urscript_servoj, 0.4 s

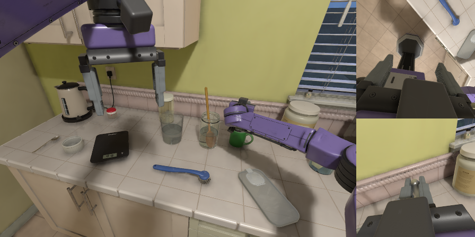R joints 114 58 61 82 -136 -81 116, 693 -548 227, 64 -75 -16, -76 -65 0, 17. L joints 155 -13 47 38 53 -152 107, 422 -39 431, 0 0 -100, 0 -100 0, 94. Torso joints 727. Head -19 30. Camera 136 -30 558, 82 -28 -51, -33 -95 0
servoj([1.9887, 1.0157, 1.0688, 1.4313, -2.3694, -1.4184, 2.0304]) # right
rq_move(210) # right
servoj([2.7039, -0.2335, 0.8212, 0.6705, 0.9277, -2.6590, 1.8685]) # left
rq_move(0) # left
set_torso([0.727])
set_head([-0.3318, 0.5299])

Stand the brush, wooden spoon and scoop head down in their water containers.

servoj([1.8741, 1.0207, 1.0605, 1.4536, -2.4960, -1.4419, 2.1801]) # right
rq_move(255) # right
servoj([2.7077, -0.2292, 0.8210, 0.6826, 0.9143, -2.6422, 1.8546]) # left
set_torso([0.728])
